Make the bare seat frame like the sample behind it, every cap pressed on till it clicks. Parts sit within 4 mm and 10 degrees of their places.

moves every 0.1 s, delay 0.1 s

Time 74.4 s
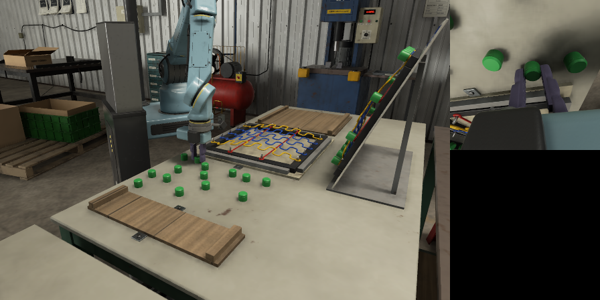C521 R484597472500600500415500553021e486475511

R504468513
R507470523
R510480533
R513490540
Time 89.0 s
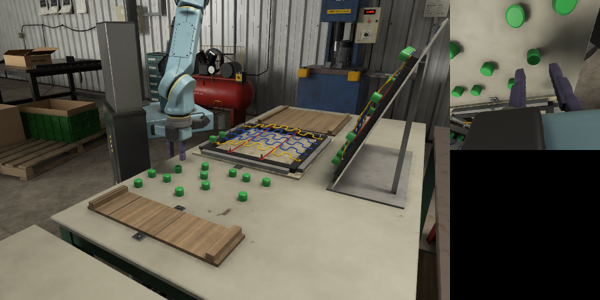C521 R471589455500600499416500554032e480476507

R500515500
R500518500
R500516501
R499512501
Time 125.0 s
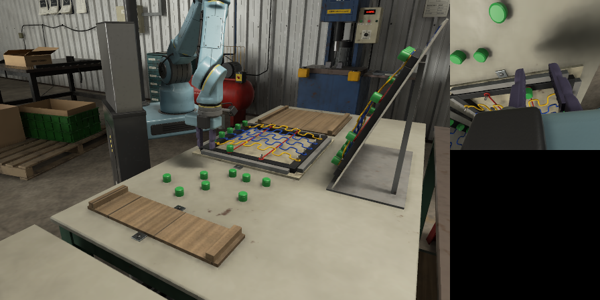C521 R490584462500600500415500553032e494473518

R461500463e474512474
R462502464
R466505468
R474509475
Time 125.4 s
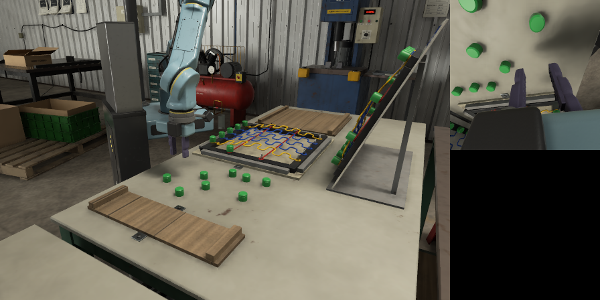C521 R472585446500600500415500553032e484478507

R484511485
R492511492
R497507497
hold
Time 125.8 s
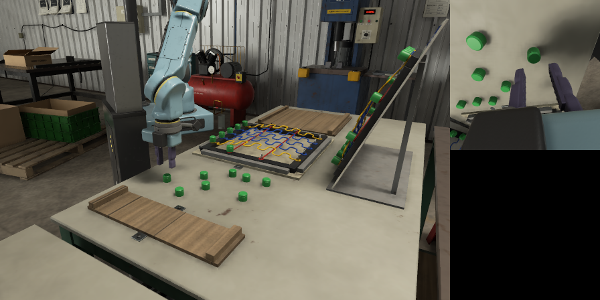C521 R466589440500600500415500553032e479484501

hold
hold
R501507500
R501515500
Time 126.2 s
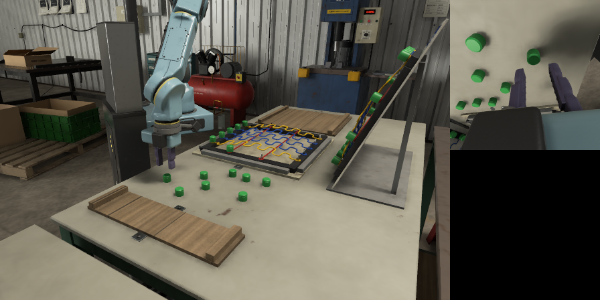C521 R466589440500600499415500553032e478484501

R500518500
R499516501
R499512501
R499509501
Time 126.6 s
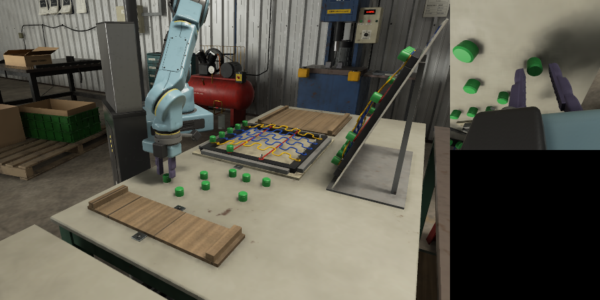C521 R466597441500600500415500553032e478488498

hold
hold
hold
R500500500500500500468
hold
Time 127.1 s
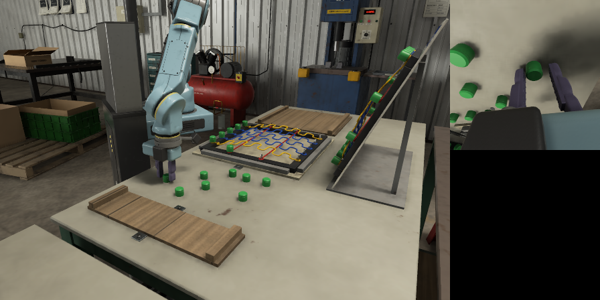C521 R466598441500600500415500553032e478489497

hold
hold
hold
hold
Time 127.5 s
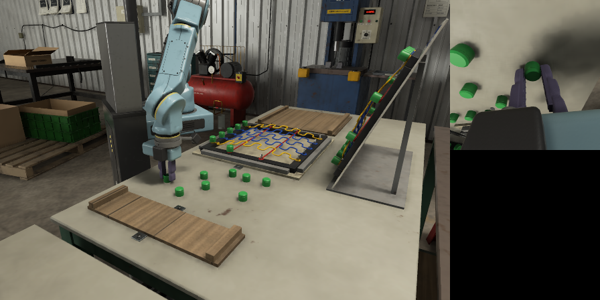C521 R466598441500600500415500553021e478489497

R500495500
R501485500
R504474505
R511466513
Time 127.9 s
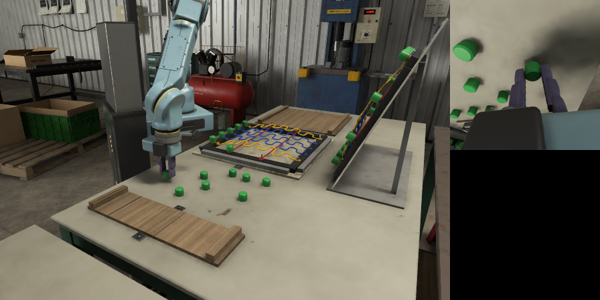C521 R466592442500600499415500553021e479485500

R518469524
R525480533
R529492538
R532498541
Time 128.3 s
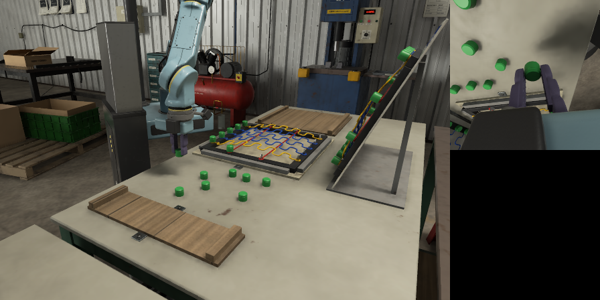C521 R475583452500600499416500554021e483476509

R531500540
R531500541
R530500540
R530500540
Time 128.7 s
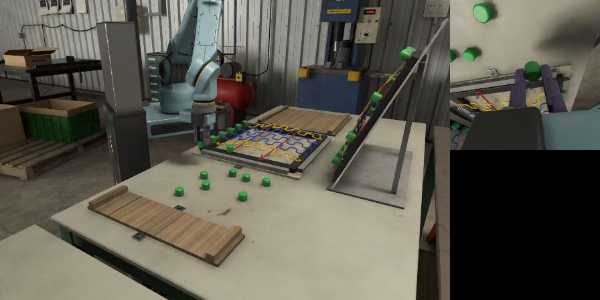C521 R489583470500600499416500554021e491469520

R531500540
R531500541
R530500540
R530500541
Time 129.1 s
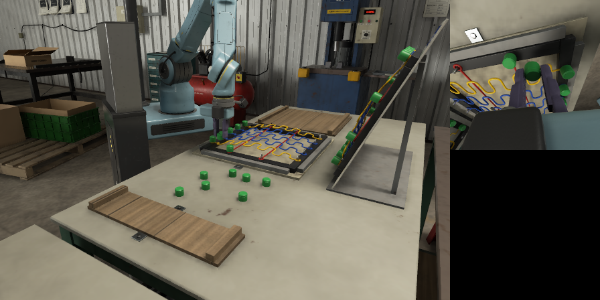C521 R505583489500600499416500554021e501464535

R531500541
R531500540
R531500540
R530500540
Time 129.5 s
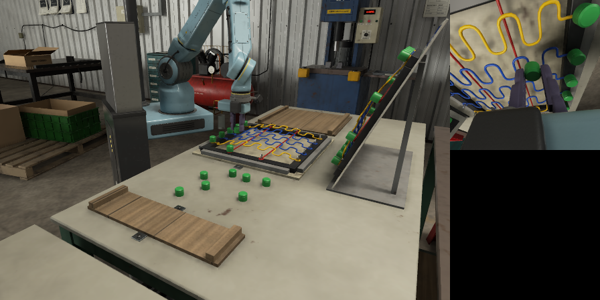C521 R518583505500600499416500554021e506463545

R530500541
R531500540e511499529
R531500540
R530500540
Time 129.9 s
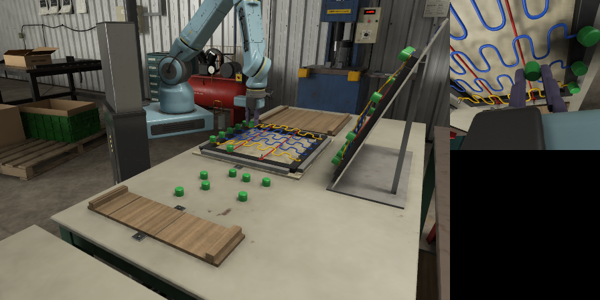C521 R532583522500600499416500554021e512462558

R531500541
R531500541
R528501537
R524503532
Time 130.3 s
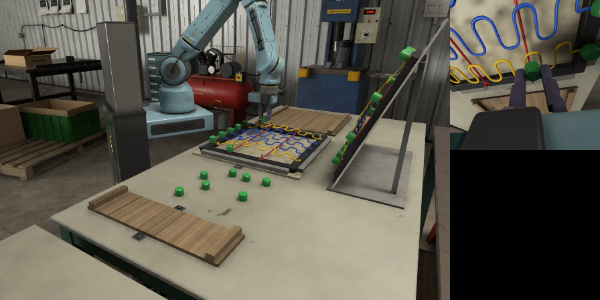C521 R545583539500600499416500554021e518463573

R519505525
R511507515
R505506507
R502503503
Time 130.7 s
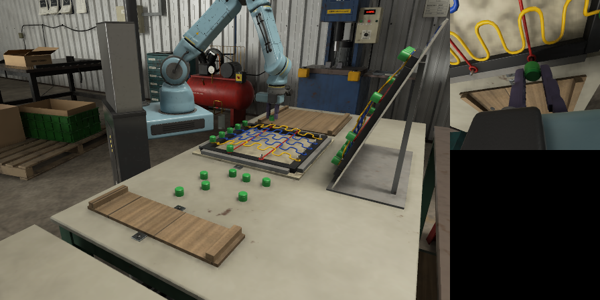C521 R553586548500600500416500554021e522467581

hold
hold
hold
R500501499
R500503499
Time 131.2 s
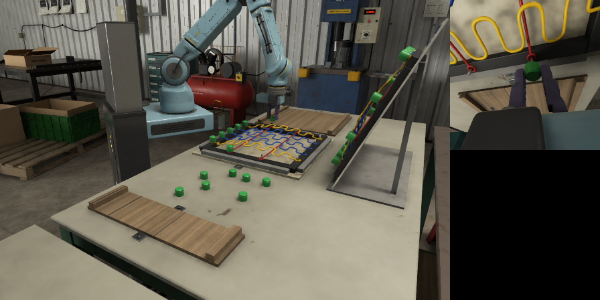C521 R553586549500600500416500553021e522467581

R500505500
R499506500
R499506500
R500506500
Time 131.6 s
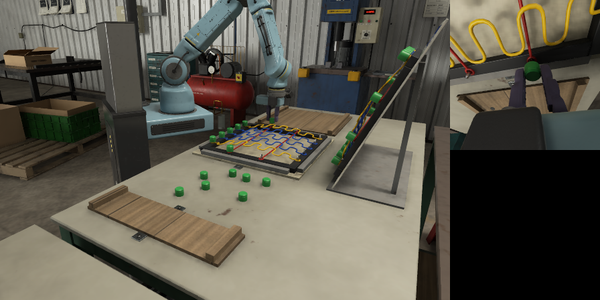C521 R553588548500600500416500554021e523468581

R500505500
R500505500
R500505500
R500506500
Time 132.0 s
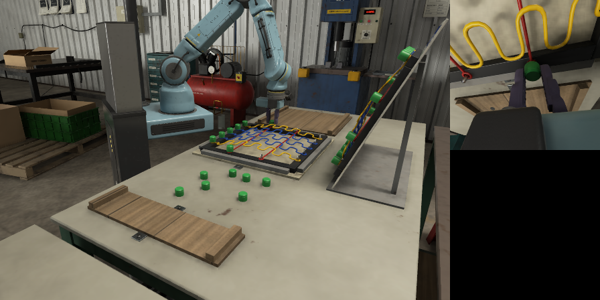C521 R553590548500600500416500553021e524469580

R500506500
R500506500
hold
R500504500
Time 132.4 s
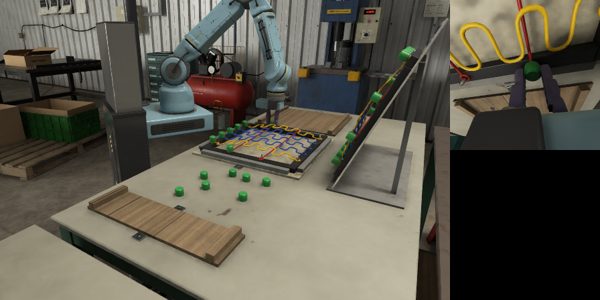C521 R553591548500600500415500553021e525470579

R500502500
R500500500
R500499499
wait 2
R500498500500500500511
hold
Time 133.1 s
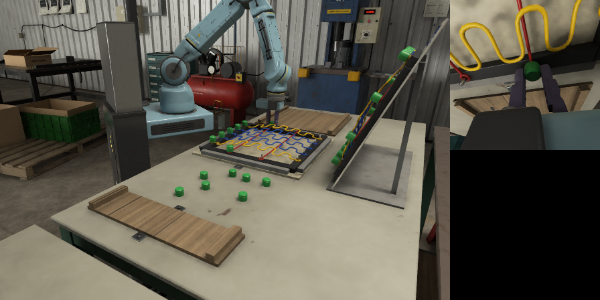C521 R553591548500600500415500553021e525470579

hold
R500500500
R500499499
R500491497
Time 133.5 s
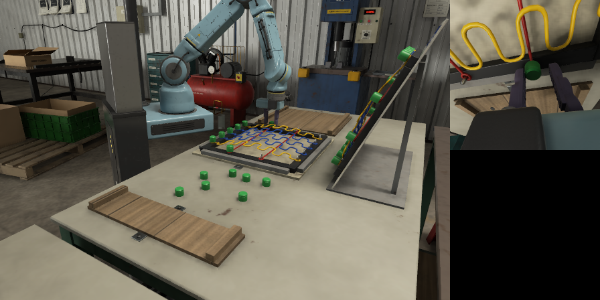C521 R553591548500600500415500553032e525470579

R498484492
R489484477
R480489462
R476495456
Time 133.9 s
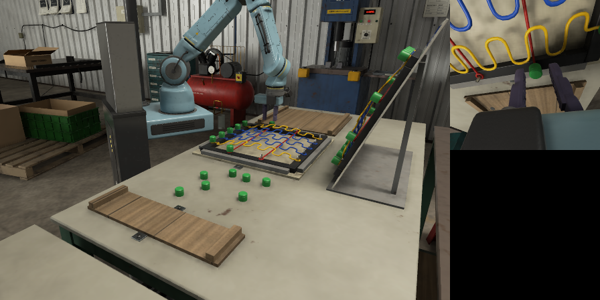C521 R549585541500600500415500553032e522466577

R475498456
R475500456
R475500456
R476500457
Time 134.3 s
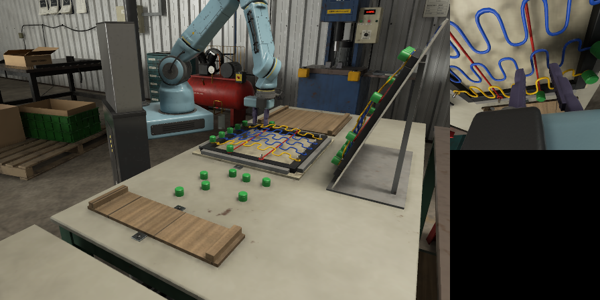C521 R536584520500600500415500553032e516465559

R476500456
R476500456
R476500456
R475500456
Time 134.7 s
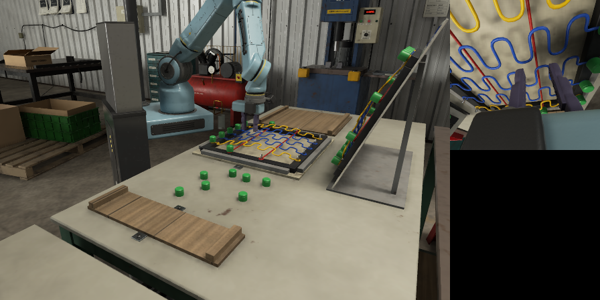C521 R526584503500600500415500553032e513466549

R475500456e486506468
R476500456e486507469
R476500456e487509470
R476500456
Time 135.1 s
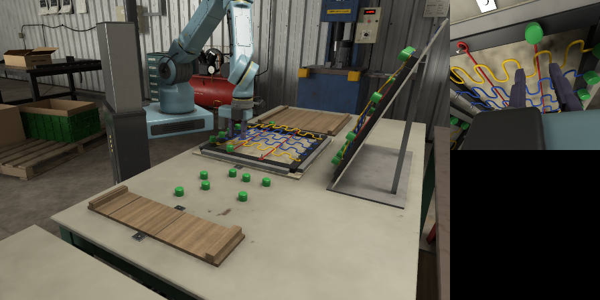C521 R514584482500600500415500553032e505469532

R475500456
R475501456
R475500456
R476500456
